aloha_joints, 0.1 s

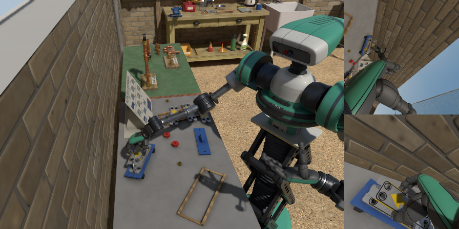R joints 39 28 -20 69 2 -80 56, 599 -403 104, -2 -4 -100, 65 -76 1, 51, tips 15 14 125, 24 80 125, 6 79 125, -10 42 56, -22 42 51. L joints -9 32 20 124 130 -55 92, 394 210 448, 8 -64 77, -62 57 54, 96, tips 15 12 123, 21 -106 124, 4 -106 125, -13 -107 122, -28 -104 102. Torso joints 383. Base. Camera 1022 481 1028, -48 -66 -58, -80 60 -2
[-0.154, 0.564, 0.347, 2.156, 2.273, -0.965, 1.609, 1.00, 0.015, 0.012, 0.123, 0.021, -0.106, 0.124, 0.004, -0.106, 0.125, -0.013, -0.107, 0.122, -0.028, -0.104, 0.102, 0.672, 0.488, -0.350, 1.212, 0.036, -1.396, 0.972, 0.53, 0.015, 0.014, 0.125, 0.024, 0.080, 0.125, 0.006, 0.079, 0.125, -0.010, 0.042, 0.056, -0.022, 0.042, 0.051, 0.383, 0.000, 0.000, 0.000]

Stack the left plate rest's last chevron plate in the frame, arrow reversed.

[-0.155, 0.563, 0.346, 2.155, 2.273, -0.966, 1.607, 1.00, 0.015, 0.012, 0.123, 0.021, -0.106, 0.124, 0.004, -0.106, 0.125, -0.013, -0.107, 0.122, -0.028, -0.104, 0.102, 0.672, 0.499, -0.370, 1.209, 0.050, -1.388, 0.987, 0.38, 0.015, 0.031, 0.122, 0.023, 0.071, 0.125, 0.006, 0.070, 0.123, -0.011, 0.042, 0.056, -0.021, 0.041, 0.051, 0.384, 0.000, 0.000, 0.000]
